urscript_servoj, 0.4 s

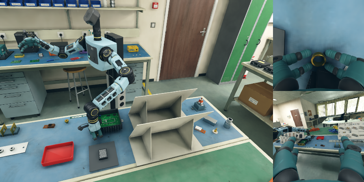R joints 46 41 -6 88 -58 83 -130, 519 -193 391, 14 99 -7, 98 -15 -13, 112, tips 19 -66 131, 19 66 131, -19 66 131, -19 -66 131. L joints 50 84 -70 80 -91 69 -101, 403 555 -7, 0 0 -100, -12 -99 0, 28, tips 19 22 109, 19 -22 109, -19 -22 109, -19 23 109. Torso joints 720. Base. Camera 648 1215 781, -55 -63 -55, -77 63 4
servoj([0.8081, 0.7076, -0.1081, 1.5445, -1.0081, 1.4440, -2.2752]) # right
rq_move(0) # right
set_thumb([0.019, -0.066, 0.131]) # right
set_index([0.019, 0.066, 0.131]) # right
set_middle([-0.019, 0.066, 0.131]) # right
set_ring([-0.019, -0.066, 0.131]) # right
servoj([0.8725, 1.4649, -1.2236, 1.4017, -1.5812, 1.2117, -1.7663]) # left
rq_move(191) # left
set_thumb([0.019, 0.022, 0.109]) # left
set_index([0.019, -0.022, 0.109]) # left
set_middle([-0.019, -0.022, 0.109]) # left
set_ring([-0.019, 0.023, 0.109]) # left
set_torso([0.720])
set_base([0.000, 0.000, 0.0000])

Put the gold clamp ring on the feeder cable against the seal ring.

servoj([0.8079, 0.7082, -0.1073, 1.5454, -1.0076, 1.4440, -2.2745]) # right
servoj([0.8716, 1.4671, -1.2243, 1.4050, -1.5811, 1.2092, -1.7649]) # left
rq_move(239) # left
set_thumb([0.019, 0.012, 0.105]) # left
set_index([0.019, -0.009, 0.102]) # left
set_middle([-0.019, -0.009, 0.102]) # left
set_ring([-0.019, 0.009, 0.102]) # left
set_base([0.000, 0.000, -0.0001])
